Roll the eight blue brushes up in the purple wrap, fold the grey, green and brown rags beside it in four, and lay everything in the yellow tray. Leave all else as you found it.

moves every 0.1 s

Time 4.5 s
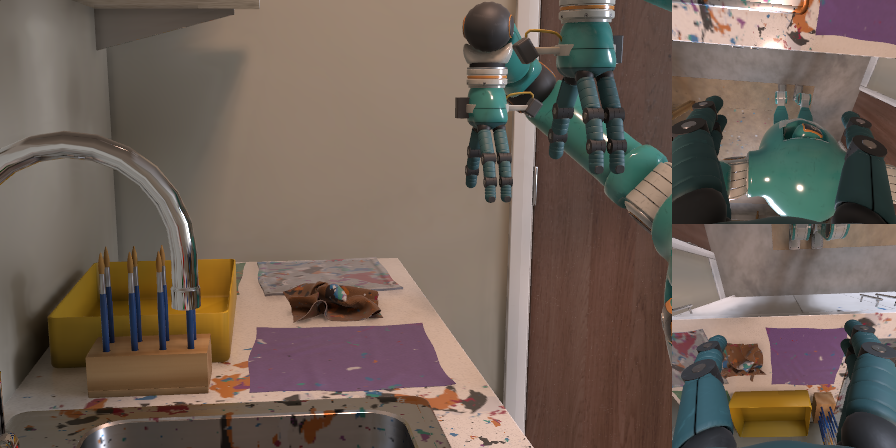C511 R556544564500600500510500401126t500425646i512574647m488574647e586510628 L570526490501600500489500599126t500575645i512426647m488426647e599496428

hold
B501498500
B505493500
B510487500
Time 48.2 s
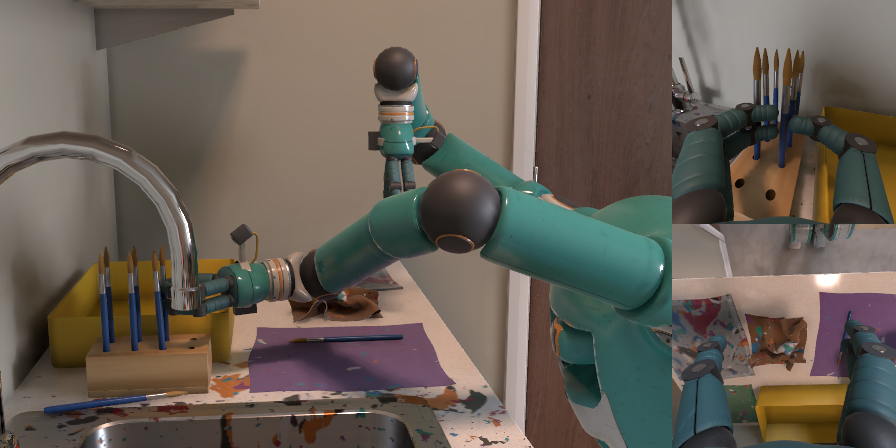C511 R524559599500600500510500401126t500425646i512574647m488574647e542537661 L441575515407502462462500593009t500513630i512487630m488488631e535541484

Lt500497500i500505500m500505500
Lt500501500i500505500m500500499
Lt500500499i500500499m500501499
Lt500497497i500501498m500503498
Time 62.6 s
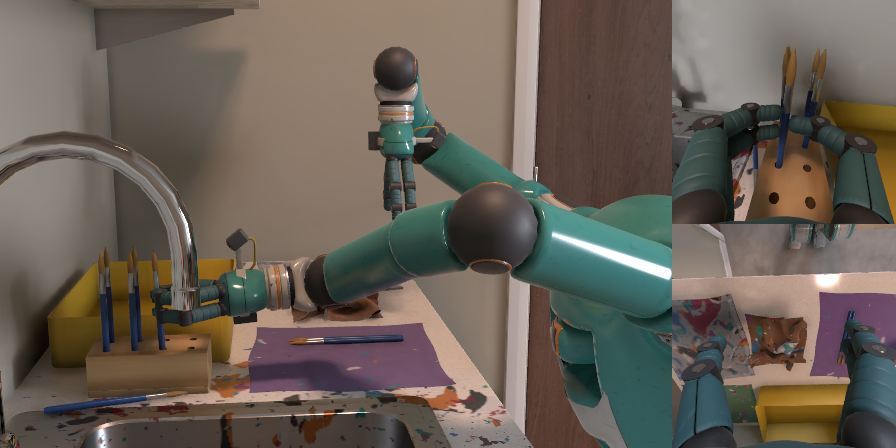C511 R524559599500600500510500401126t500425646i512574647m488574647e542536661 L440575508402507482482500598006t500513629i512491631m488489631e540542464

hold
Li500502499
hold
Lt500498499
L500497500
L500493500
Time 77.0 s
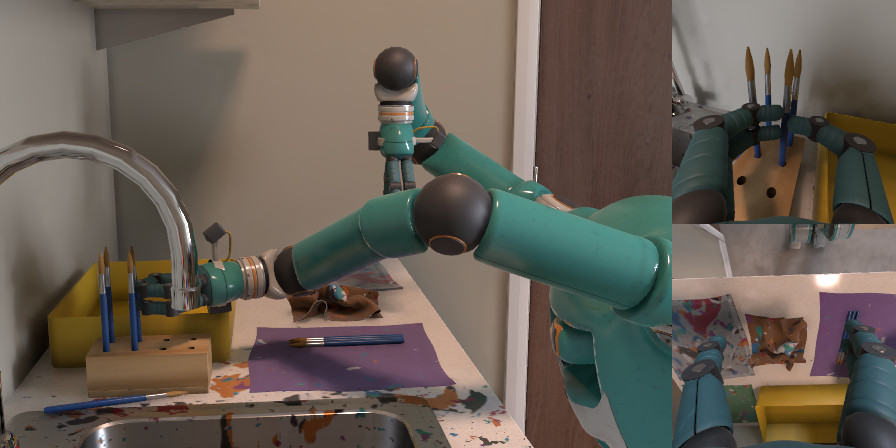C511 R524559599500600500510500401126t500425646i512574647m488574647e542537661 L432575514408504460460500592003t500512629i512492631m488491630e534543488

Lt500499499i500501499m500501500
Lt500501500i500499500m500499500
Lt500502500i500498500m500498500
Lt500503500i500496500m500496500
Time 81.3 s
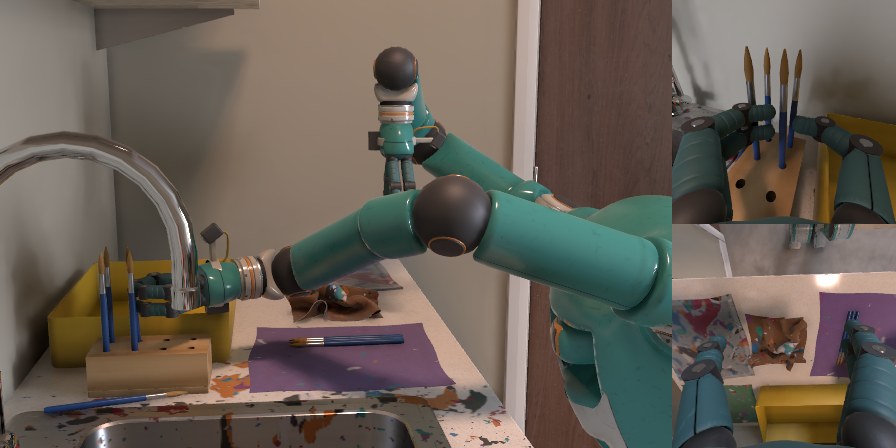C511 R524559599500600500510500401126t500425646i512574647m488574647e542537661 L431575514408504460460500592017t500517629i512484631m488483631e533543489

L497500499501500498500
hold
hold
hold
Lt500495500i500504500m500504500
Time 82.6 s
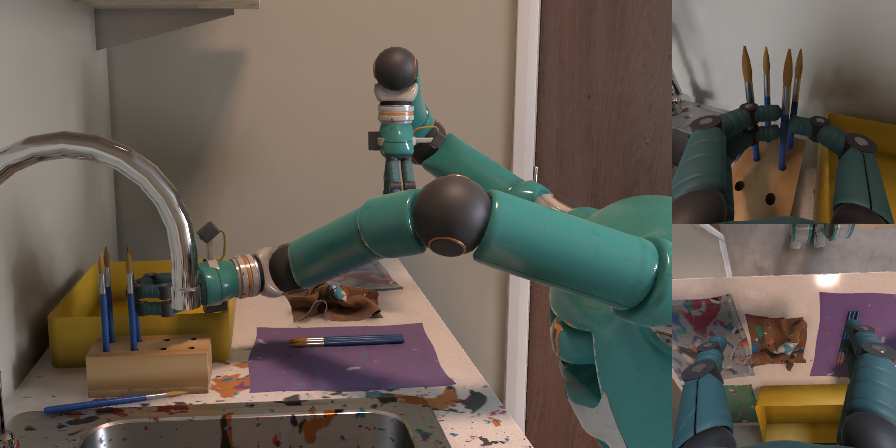C511 R524559599500600500510500401126t500425646i512574647m488574647e542537661 L431575514408506460460500592006t500512629i512490630m488489630e533543488

hold
hold
Li500502499m500502499
hold
L500499500
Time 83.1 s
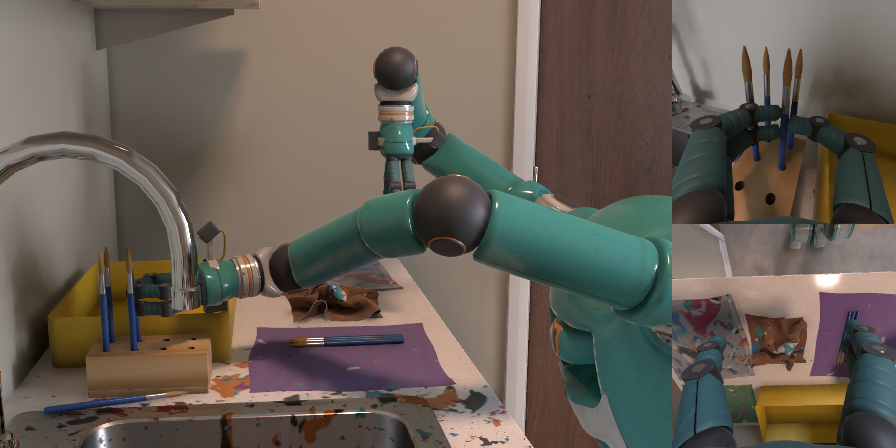C511 R524559599500600500510500401126t500425646i512574647m488574647e542537661 L431575514408506460460500592005t500512629i512490630m488490631e533543488

L500495500
L500491500
L499487500
L499484500
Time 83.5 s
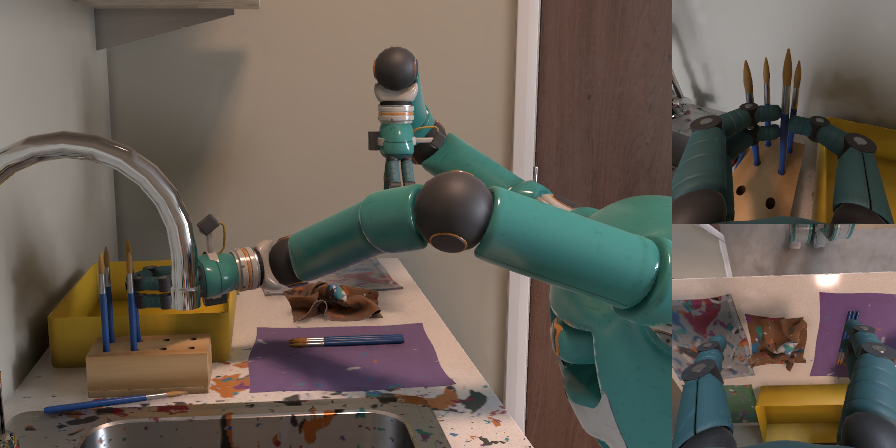C511 R524559599500600500510500401126t500425646i512574647m488574647e542537661 L430571514408506460460500592005t500512629i512490630m488490631e534542488

L500482500
L500481500e506488500
L500482499
L500482500
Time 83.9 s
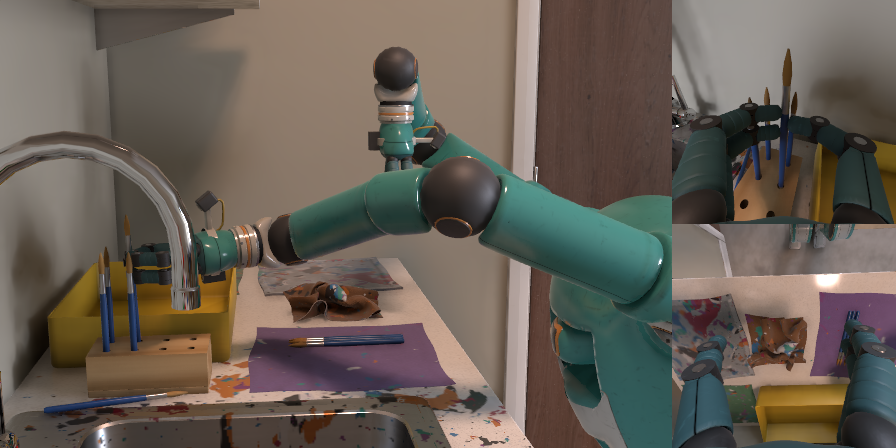C511 R524559599500600500510500401126t500425646i512574647m488574647e542537661 L430563514408506460460500592005t500512629i512490630m488490631e536537488

L500485500
L501488501500501499500
L508493503501501497500
L516496505502501495500
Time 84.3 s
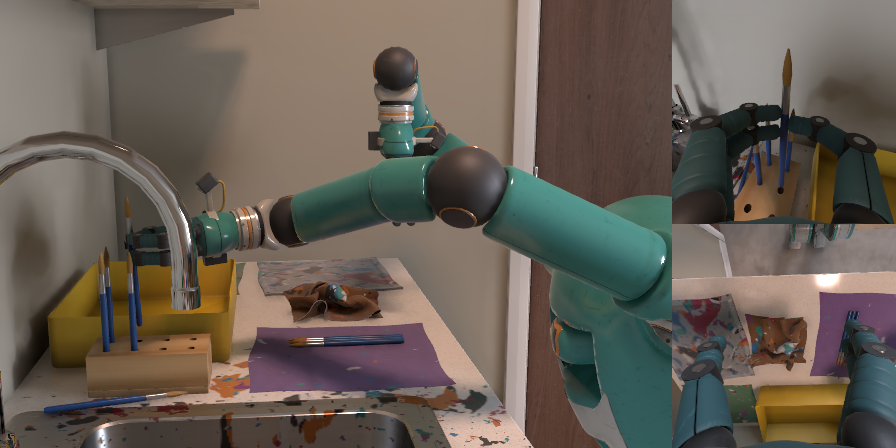C511 R524559599500600500510500401126t500425646i512574647m488574647e542537661 L432558514408508461461500592005t500512629i512490630m488490631e538534487

L523496506502502493500
L527497508502502492500
L530497509503502491500
L531498510504502489500
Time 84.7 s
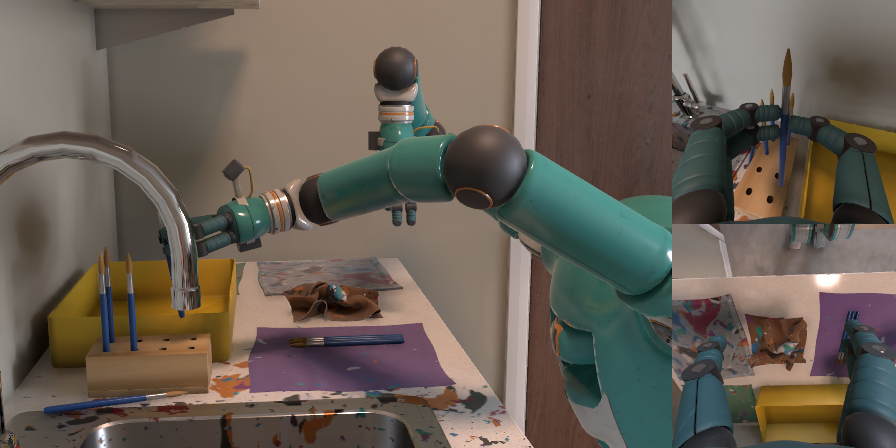C511 R524559599500600500510500401126t500425646i512574647m488574647e542537661 L443557518409520465464501593005t500512629i512490630m488490631e542528482

L530498510504503489500e509491487
L528499510503503489500e506496487
L523502509503503489500e502501489
L519505508504503488500e500504490
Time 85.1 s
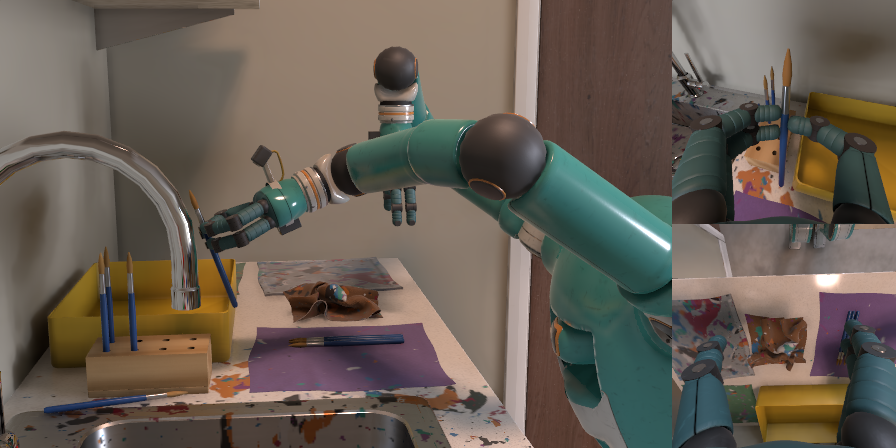C511 R524559599500600500510500401126t500425646i512574647m488574647e542537661 L456557523412537470469502595005t500512629i512490630m488490631e545525477

L518507508504503488500e501502492
L519508509504503487500
L518509509505503486500
L518510509505503486500
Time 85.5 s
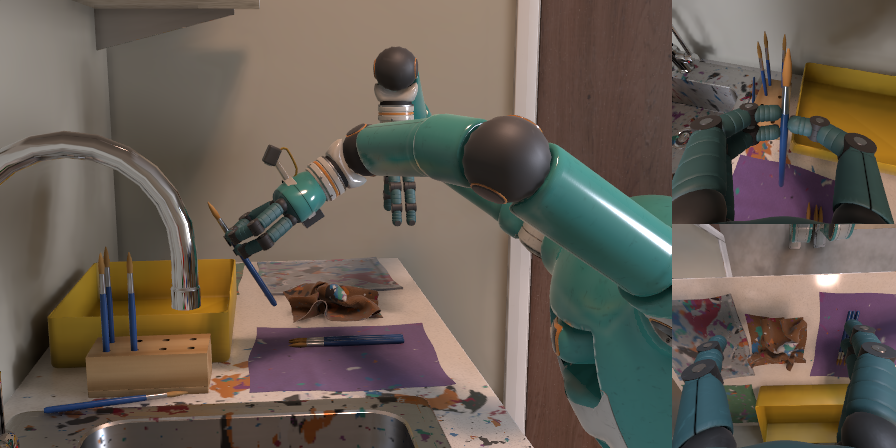C511 R524559599500600500510500401126t500425646i512574647m488574647e542537661 L464561527420555478474501596005t500512629i512490630m488490631e546525474

L518512509505504486500
L518512509504504485500
L517513509505504485500
L517514509505504485500
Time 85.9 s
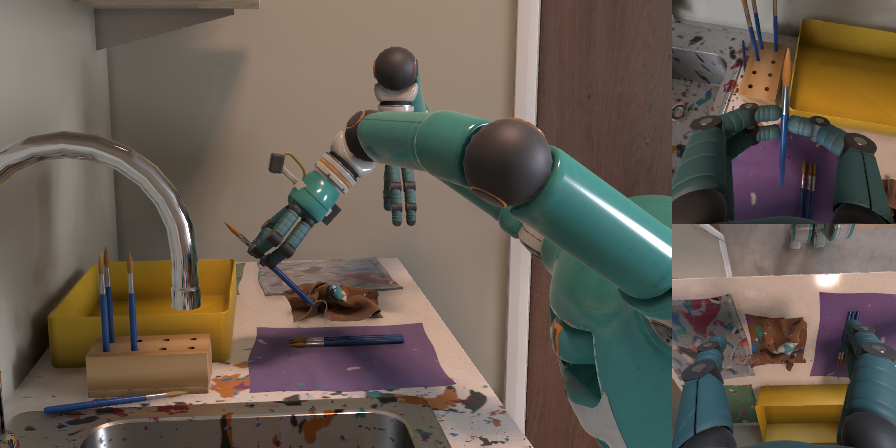C511 R524559599500600500510500401126t500425646i512574647m488574647e542537661 L472567531433573487479499598005t500512629i512490630m488490631e546526473

L517514509505504485500
L517514509505504485500
L516515509505503485500
L515516509505503485500
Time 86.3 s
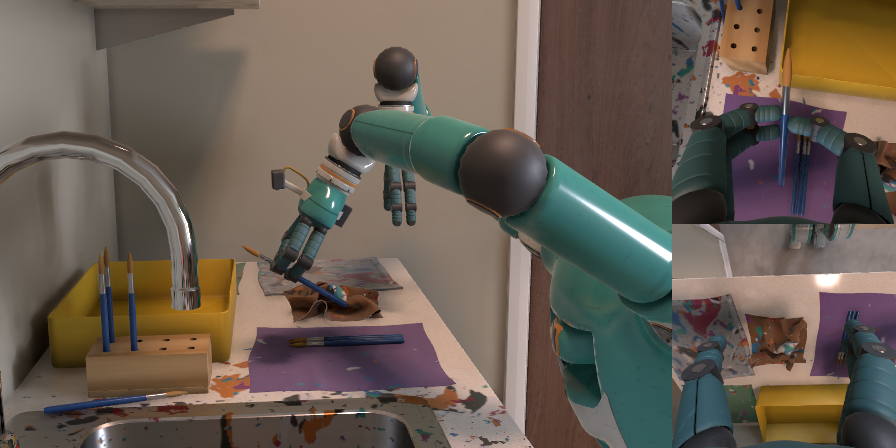C511 R524559599500600500510500401126t500425646i512574647m488574647e542537661 L480573535451587496484495599005t500512629i512490630m488490631e544529472

L515517508504504486500
L515517508504504486500
L514517508505504486500
L513516508505504486500
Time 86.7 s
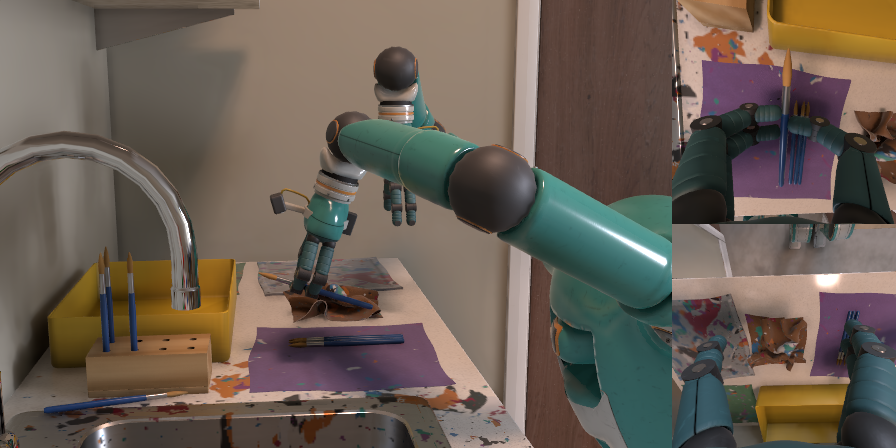C511 R524559599500600500510500401126t500425646i512574647m488574647e542537661 L487581539470595505489491599005t500512629i512490630m488490631e541534472

L512516508504503487500
L512516508504503488500e495509502
L512516507504503489500
L511516506503503490500
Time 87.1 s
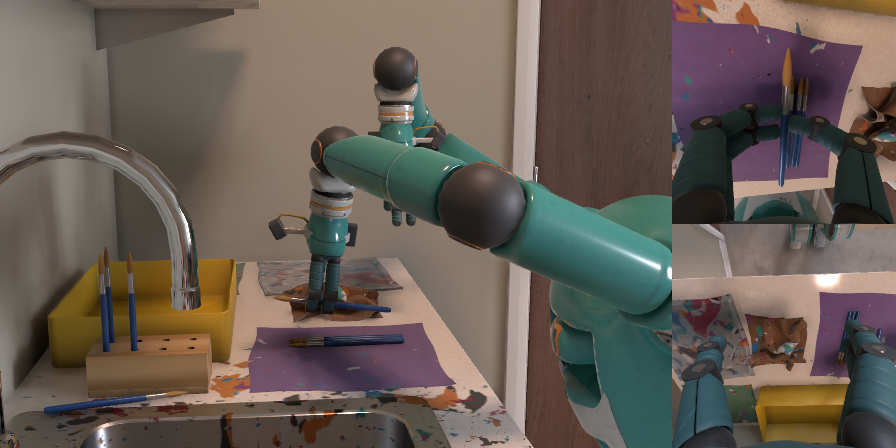C511 R524559599500600500510500401126t500425646i512574647m488574647e542537661 L493588543489599512491487599005t500512629i512490630m488490631e539538473

L509515505503502491500i500501500
L508515505503502491500
L508513505502502492500
L507512504502502494500
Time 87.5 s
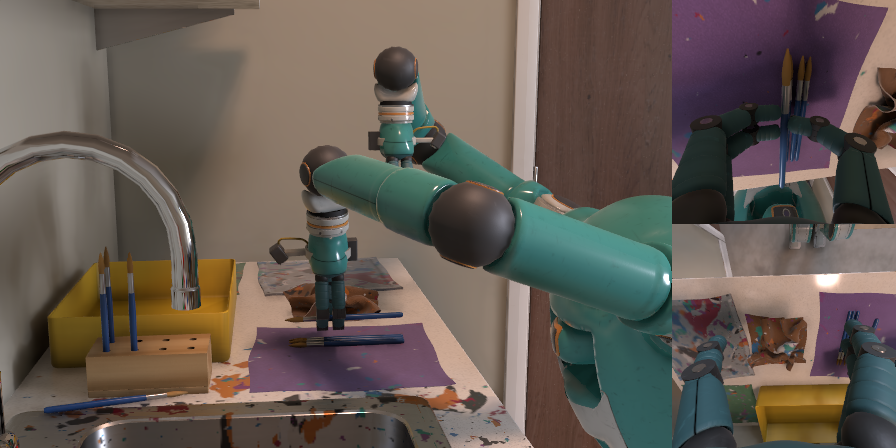C511 R524559599500600500510500401126t500425646i512574647m488574647e542537661 L497595545502599516493484598005t500512629i512490631m488490631e536543474

L504511502
L501511500
L500510500
L500509500500500499500
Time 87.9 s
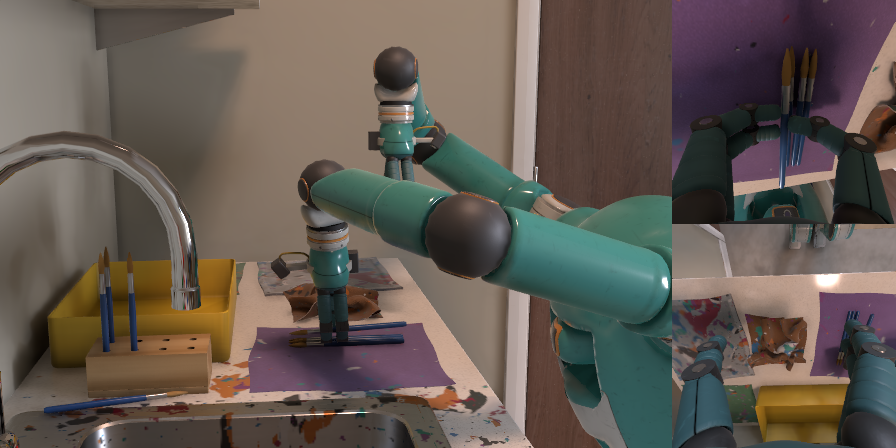C511 R524559599500600500510500401126t500425646i512574647m488574647e542537661 L498599546505598518493483598005t500512629i512490631m488490631e536546473

L500508500
L500506500
L500503500
hold
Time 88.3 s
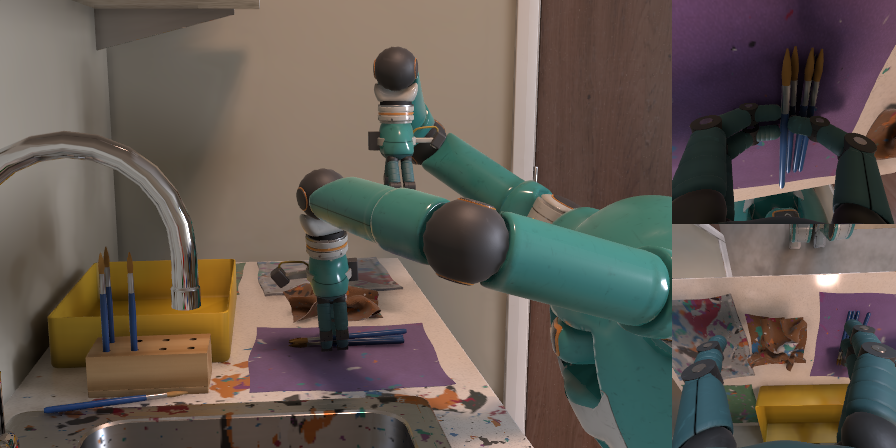C511 R524559599500600500510500401126t500425646i512574647m488574647e542537661 L499602546506598518493483598005t500512629i512490631m488490631e535548473

hold
L500501500500498503500
L500501500500497505500
L501501500499498504500t500499500i500501500m500501500
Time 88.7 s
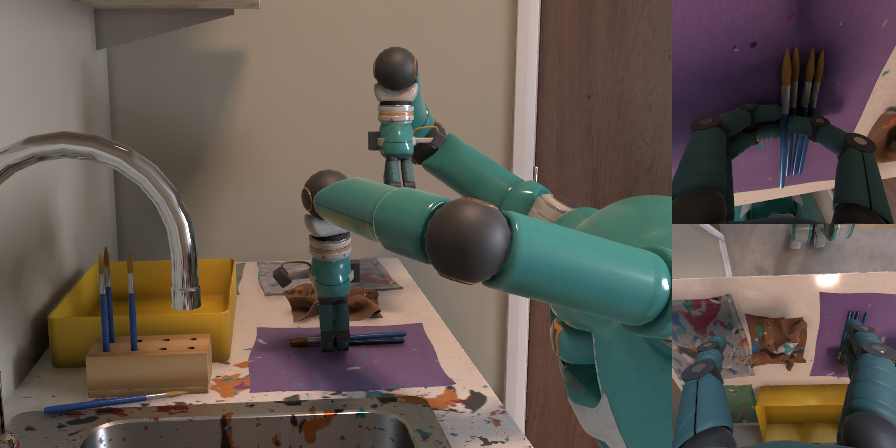C511 R524559599500600500510500401126t500425646i512574647m488574647e542537661 L498602546502598518492483598005t500512629i512490631m488490631e536547472

Lt500501500i500499500m500499500
Lt500502500i500498500m500498500
Lt500504500i500496500m500496500
Lt500505500i500495500m500495500
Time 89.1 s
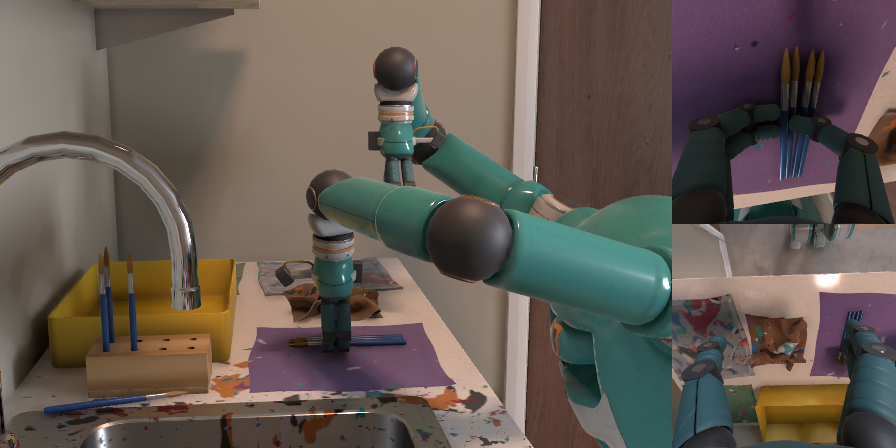C511 R524559599500600500510500401126t500425646i512574647m488574647e542537661 L499602546500599517491483598010t500514629i512488631m488488631e536547472

Li500495500m500495500
hold
Lt500501500
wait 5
L500499500
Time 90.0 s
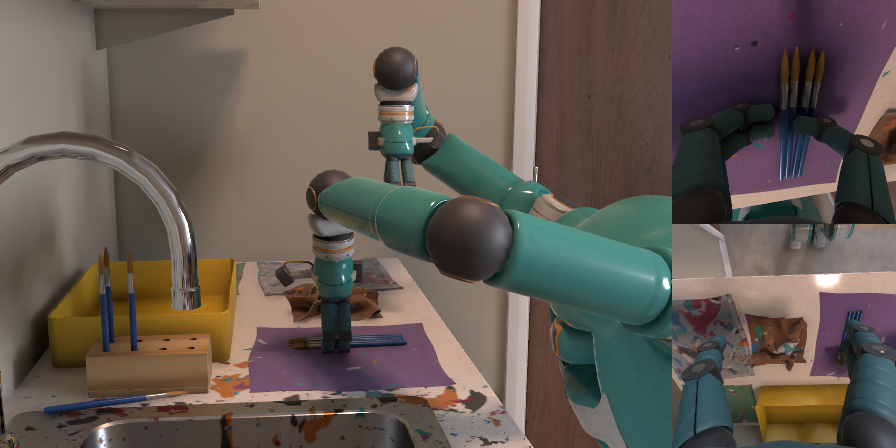C511 R524559599500600500510500401126t500425646i512574647m488574647e542537661 L499602546500599517491483598019t500518629i512483631m488483631e536547472

L499495500
L498491499
L498489499
L499487499
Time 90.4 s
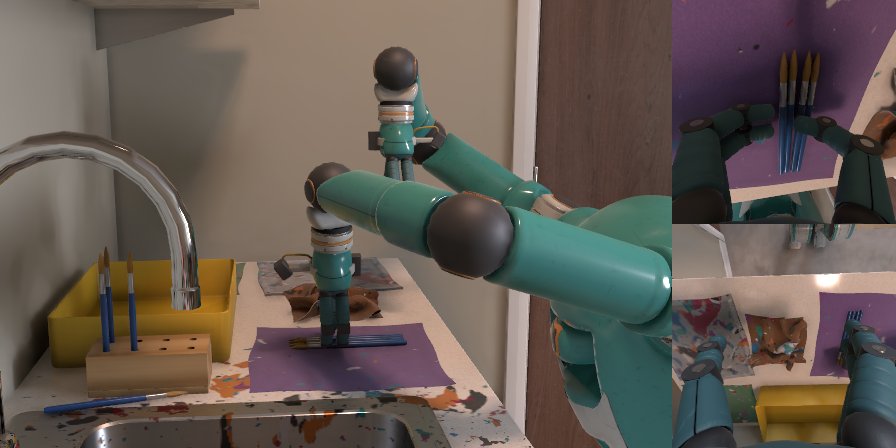C511 R524559599500600500510500401126t500425646i512574647m488574647e542537661 L498599546500599517491483598019t500518629i512483631m488483631e536545472

L499487499
L499490499
L499495500
hold
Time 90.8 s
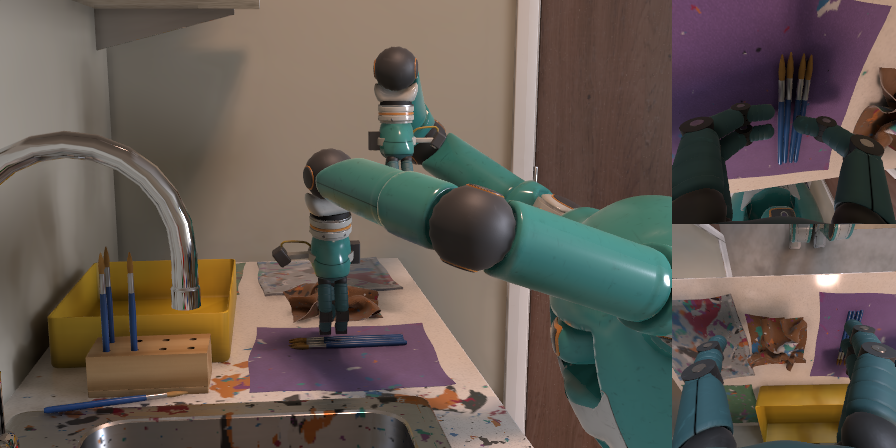C511 R524559599500600500510500401126t500425646i512574647m488574647e542537661 L497595545500599517491483598019t500518629i512483631m488483631e537544472

L500500500
hold
L500499499
L498497498499499503500
L496495496499499507500e505490496
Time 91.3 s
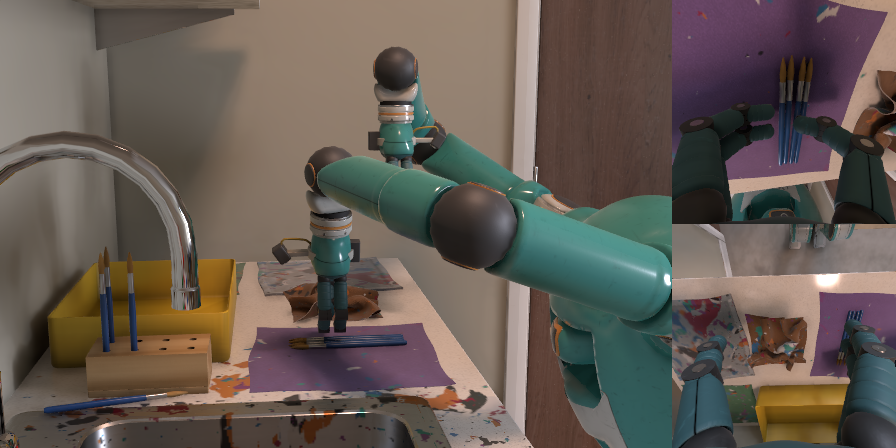C511 R524559599500600500510500401126t500425646i512574647m488574647e542537661 L497594545497599516491484598019t500518629i512483631m488483631e537543472

L495494495498499509500
L493492494498499510500
L492492493498499511500
L492490492497498513500
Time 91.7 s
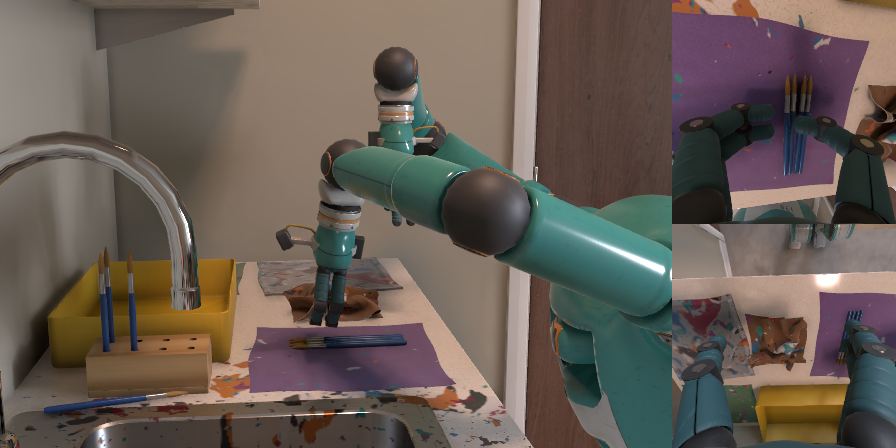C511 R524559599500600500510500401126t500425646i512574647m488574647e542537661 L493591542481597513492486599019t500518629i512483631m488483631e540539470

L492490492497498514500
L491489492497498515500
L490489490497498515500
L489489490496498516500
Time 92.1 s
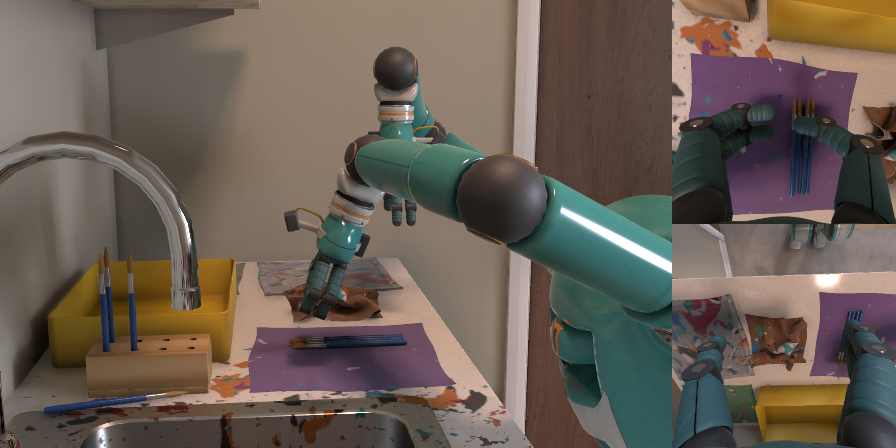C511 R524559599500600500510500401126t500425646i512574647m488574647e542537661 L489586538459591507492489599019t500518629i512483631m488483631e543535466

L489489490496498516500
L489490490496497516500
L488490490497497516500
L488490489497498516500
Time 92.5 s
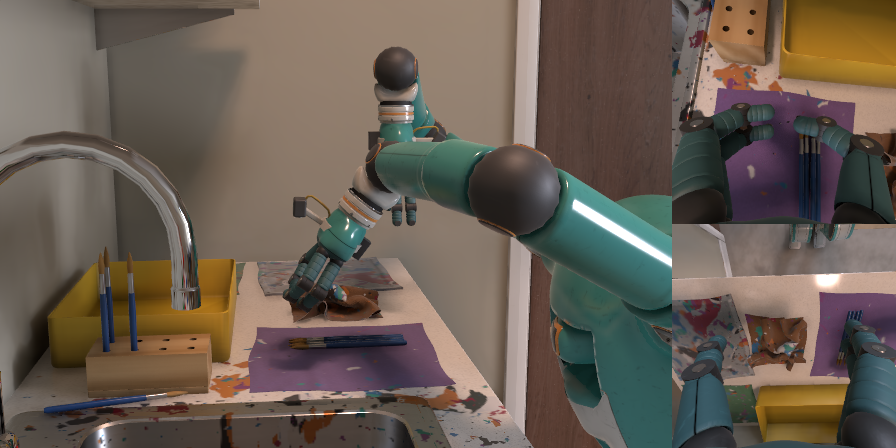C511 R524559599500600500510500401126t500425646i512574647m488574647e542537661 L483581533438578500490492599019t500518629i512483631m488483631e546532464

L488491489497498515500e506495495
L488492490496498515500
L488493491496498515500
L487494490497498513500
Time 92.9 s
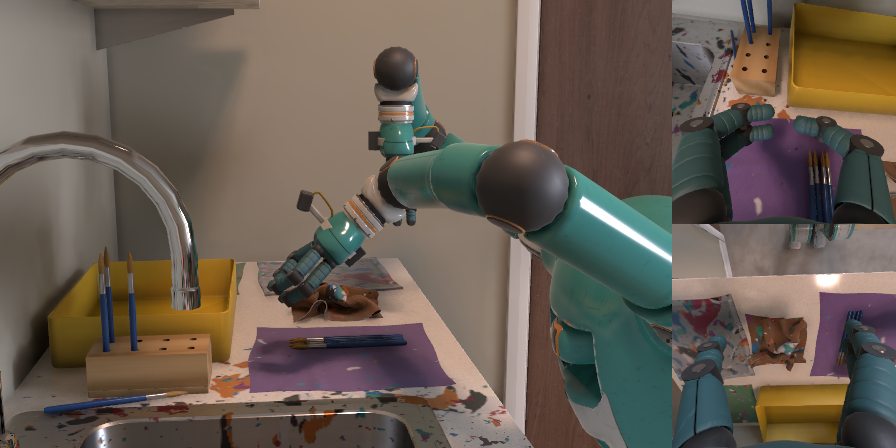C511 R524559599500600500510500401126t500425646i512574647m488574647e542537661 L477577528422562494489495599019t500518629i512483631m488483631e547531462

L486497489498499512500
L484499489498499511500
L482499489497498511500
L481499489497498512500
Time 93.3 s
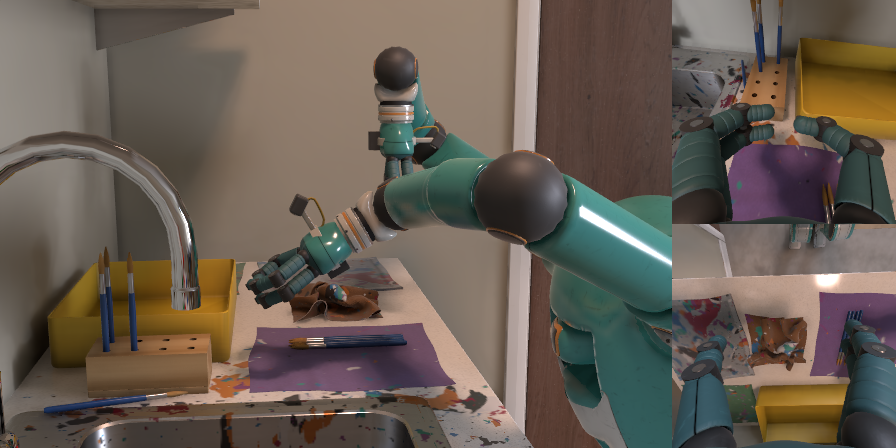C511 R524559599500600500510500401126t500425646i512574647m488574647e542537661 L470576523413548490487497599019t500518629i512483631m488483631e547534461

L481500489498499512500
L480500488498499511500e497507498
L479499487497498511500e497505500
L479499488497498511500
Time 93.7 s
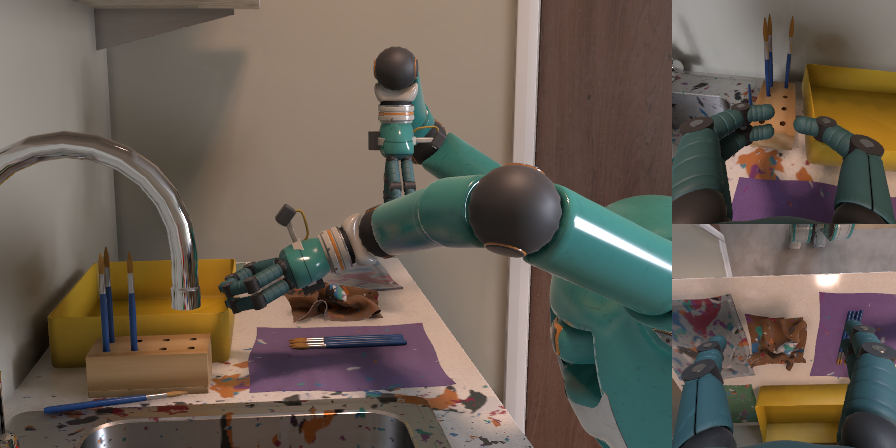C511 R524559599500600500510500401126t500425646i512574647m488574647e542537661 L460575518406532486485499599019t500518629i512483631m488483631e545537460

L480500489498499510500
L479500488498499510500
L479500488498499510500
L480500489498499509500
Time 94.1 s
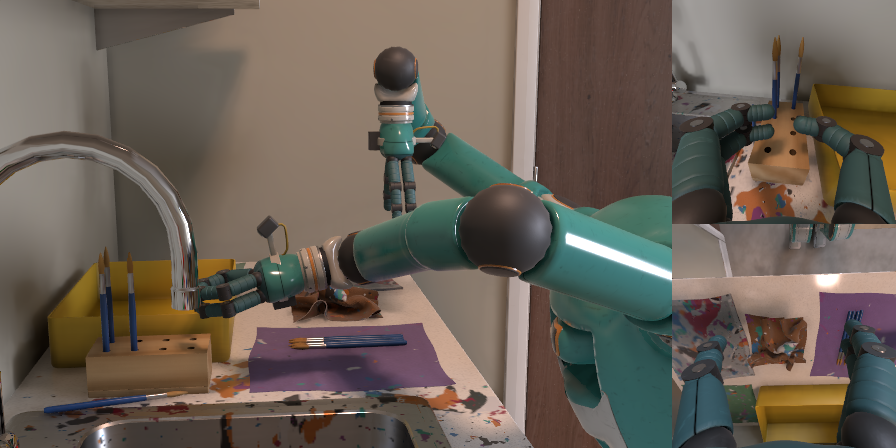C511 R524559599500600500510500401126t500425646i512574647m488574647e542537661 L451575513403517484484500599019t500518629i512483631m488483631e543542460

L480500490498499508500
L481500491498499508500e495506505
L482500493499499507500e497490514
L483499494499499505500e499479521
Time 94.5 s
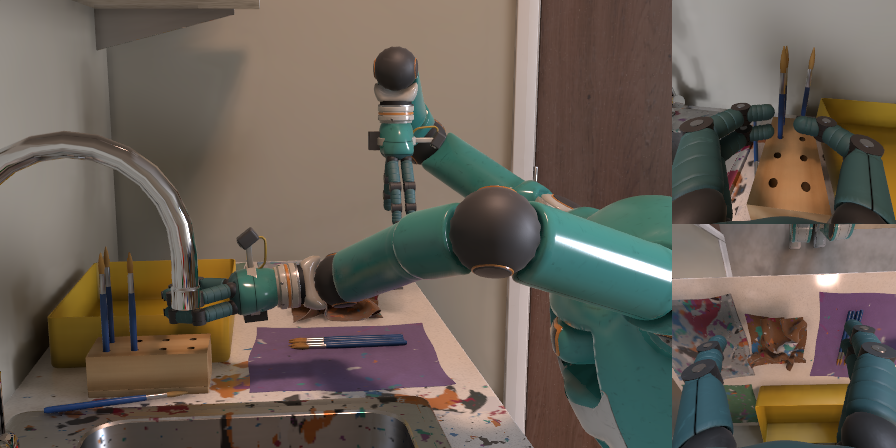C511 R524559598500600500510500401126t500425646i512574647m488574647e542537661 L443574509402506482482500598019t500518629i512483631m488483631e541543463

L485498495e499485517
L486500496500500501500e498496509
L487500496
L487501497
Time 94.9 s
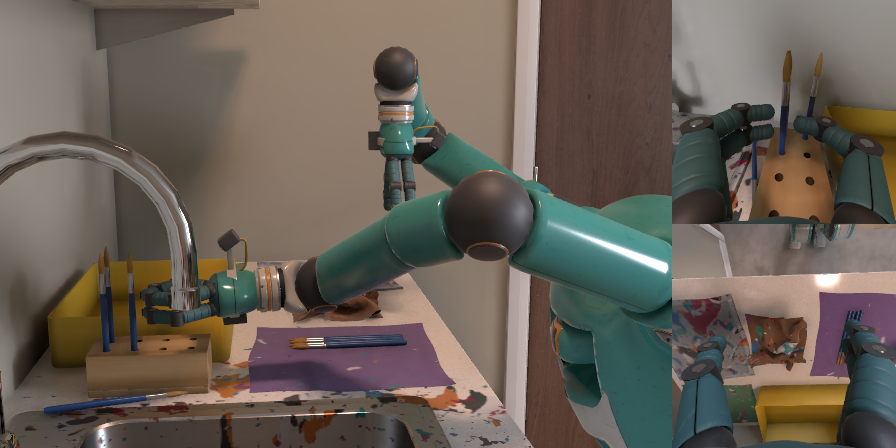C511 R524559598500600500510500401126t500425646i512574647m488574647e542536661 L437574507402504482482500598019t500518629i512483631m488483631e540540468

L488501499
L489501499
L491501498
L493500499
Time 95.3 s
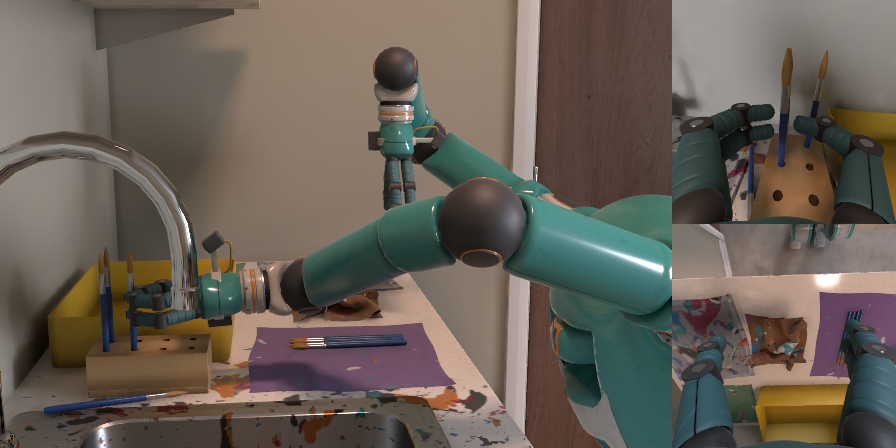C511 R524559599500600500510500401126t500425646i512574647m488574647e542536661 L432575506402504482482500598019t500518629i512483631m488483631e539542469

L496500500
hold
hold
hold
L502500500e501495503
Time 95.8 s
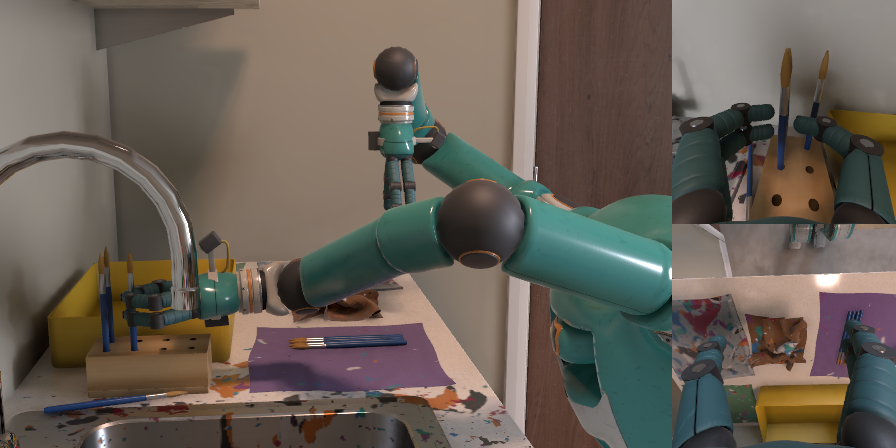C511 R524559599500600500510500401126t500425646i512574647m488574647e542536661 L431575506402505482482500598019t500518629i512483631m488483631e538542469

L503500500e502492505
L502499501500500501500e501494505
L501500500e500499501
hold
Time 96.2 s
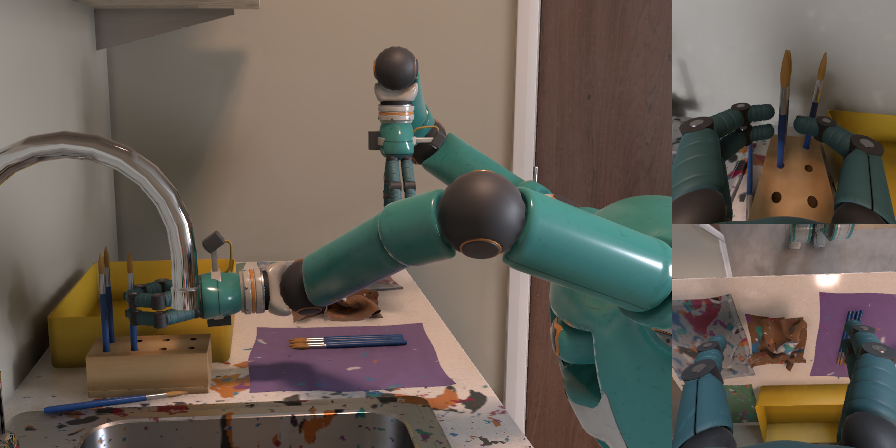C511 R524559599500600500510500401126t500425646i512574647m488574647e542537661 L432575506402504482482500598019t500518629i512483631m488483631e539540471

hold
Lt500495500i500505500m500504500
Lt500494500m500505500
Li500506500m500505500
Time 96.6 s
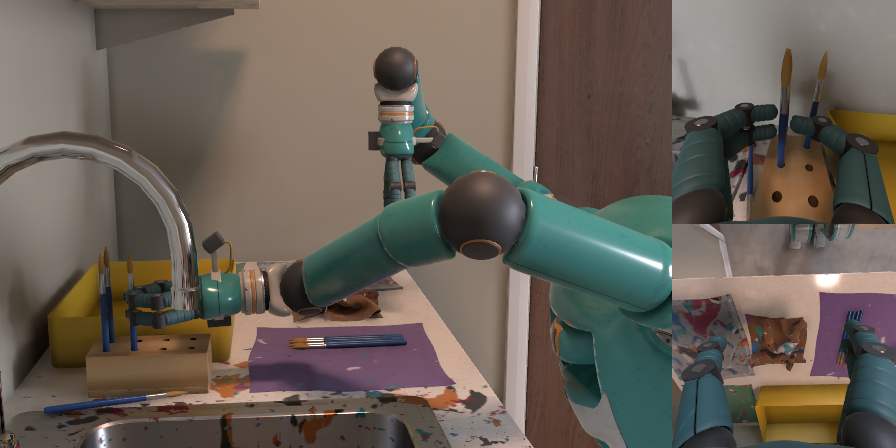C511 R524559599500600500510500401126t500425646i512574647m488574647e542537661 L432575506402504482482500598010t500514629i512487631m488486631e539540471

Lt500497500i500506500m500505500
Lt500497500i500506500m500505500
Lt500502500i500506500m500505500
Lt500500499i500501499m500501499
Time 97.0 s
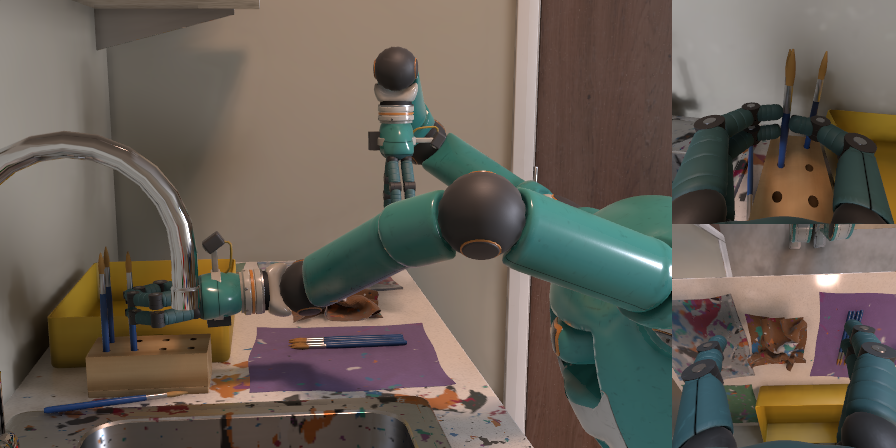C511 R524559599500600500510500401126t500425646i512574647m488574647e542537661 L432575506402504482482500598006t500514630i512492632m488491631e539540471

Lt500498497i500501497m500501498
Li500500498
Lt500496499i500502499m500502499
hold
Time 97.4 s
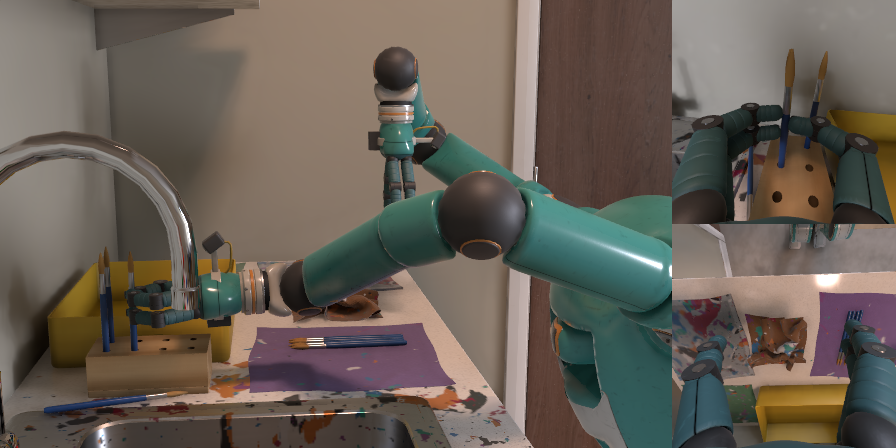C511 R524559599500600500510500401126t500425646i512574647m488574647e542537661 L432575506402504482482500598005t500512629i512491631m488490630e539540471

hold
hold
L500496500
L500491500
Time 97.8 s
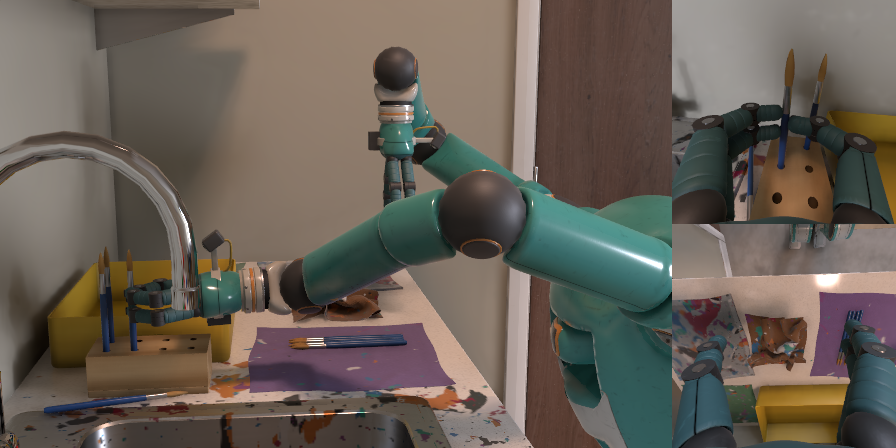C511 R524559599500600500510500401126t500425646i512574647m488574647e542537661 L432573506402504482482500598005t500512629i512491631m488490631e539540471

L500486500
L500484500
L500482500
L500481500
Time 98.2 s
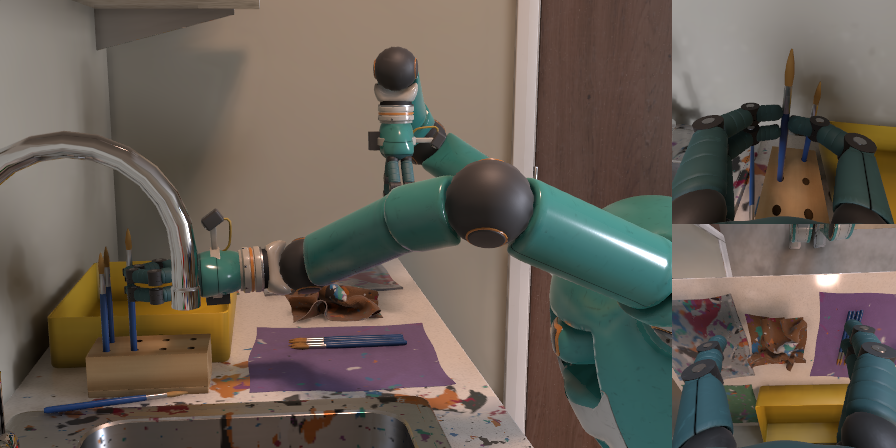C511 R524559599500600500510500401126t500425646i512574647m488574647e542537661 L432566506402504482482500598005t500512629i512491631m488490631e541537470

L500482500
L500484500e505490502
L500485500
L502488500
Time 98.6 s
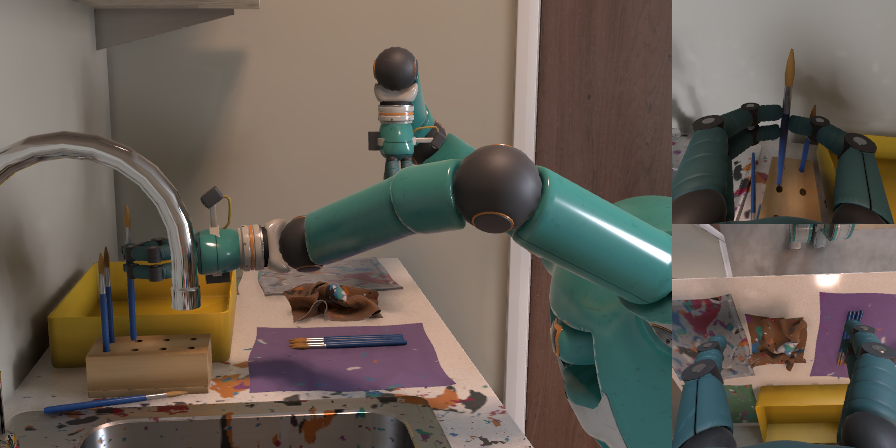C511 R524559599500600500510500401126t500425646i512574647m488574647e542537661 L432559506402504482482500598005t500512629i512491631m488490631e543533470

L508492502500500497500
L515496505501500494500
L521496507501501493500
L526497508501501491500e510492489
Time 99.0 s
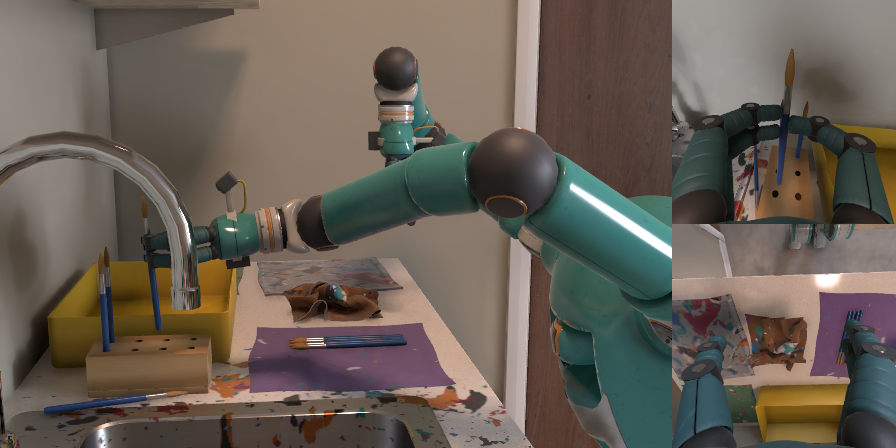C511 R524559599500600500510500401126t500425646i512574647m488574647e542537661 L440557509402512483483500599005t500512629i512491631m488490631e546528469

L529498509501500490500e510494487
L529499510502501489500e508496488
L528498511502501489500e508496490
L526498510502500489500e505500491
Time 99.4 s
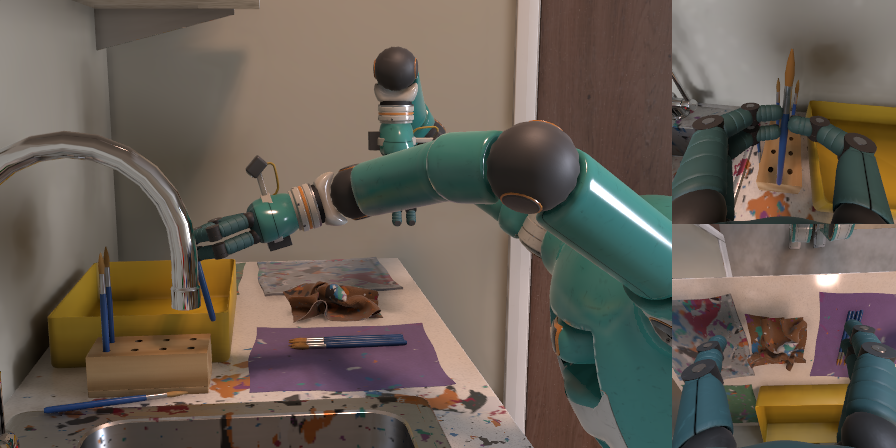C511 R524559599500600500510500401126t500425646i512574647m488574647e542537661 L453557513405529485484500599005t500512629i512491631m488490631e550526463

L523501510501500489500e501503494
L519504510502501488500e499503498
L518507512502501487500e500500501
L518508513502501486500
